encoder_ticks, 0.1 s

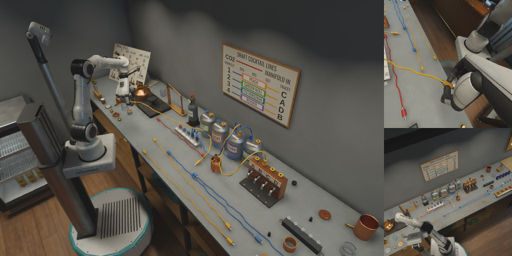R joints -61 19 96 -48 113 146, 347 361 1042, 25 5 -97, -42 -90 -16, 1, tips 25 50 154, 26 82 156, 9 64 89, -14 62 79, -32 60 72. Torso joints 540. Base. Camera 479 -1312 2029, 13 78 -61, 98 -21 -6
1350,2266,3141,1497,3337,3712,1,25,50,154,26,82,156,9,64,89,-14,62,79,-32,60,72,540,0,0,2048

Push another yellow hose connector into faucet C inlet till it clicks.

1332,2343,3090,1551,3312,3747,0,27,71,144,30,60,143,9,64,89,-15,62,79,-31,59,72,540,0,0,2048
